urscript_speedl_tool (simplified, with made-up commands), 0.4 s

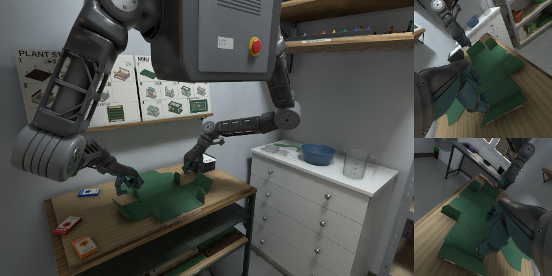R -51 468 978, -3 100 -2, -79 -4 -62, 29, tips 16 16 107, 16 77 107, 6 44 74, -10 40 66. L -291 476 807, 1 100 4, -79 4 -62, 11, tips 17 -28 104, 18 -65 104, 6 -44 72, -10 -41 64. Base. Camera 1446, 1 29 96, 100 -2 0

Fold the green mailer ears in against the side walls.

right: speedl(in_tool([-0.021, 0.174, -0.017, 0.07, 0.00, 0.00]), a=5)
right: rq_move(179)
right: set_thumb([0.000, 0.000, 0.000])
right: set_index([0.000, 0.000, 0.000])
right: set_middle([0.000, 0.000, 0.000])
right: set_ring([0.000, 0.000, 0.000])
left: speedl(in_tool([-0.149, -0.076, 0.020, -0.06, -0.22, 0.00]), a=5)
left: rq_move(222)
left: set_thumb([-0.001, 0.002, 0.004])
left: set_index([-0.001, -0.002, 0.006])
left: set_middle([-0.001, 0.000, 0.006])
left: set_ring([0.000, 0.001, 0.006])
set_base([0.000, 0.000, 0.000])
